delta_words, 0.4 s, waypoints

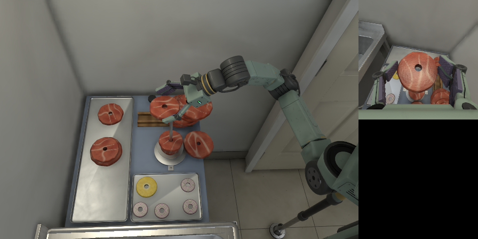R -16 721 518, -80 60 -7, -16 -10 98, 92. Base. Camera 1089, 4 84 54, 100 -4 0

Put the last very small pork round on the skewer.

R right 23 down 25 away 23 tipnear 1 ccw 1 tipleft 1 close 4 B500500500
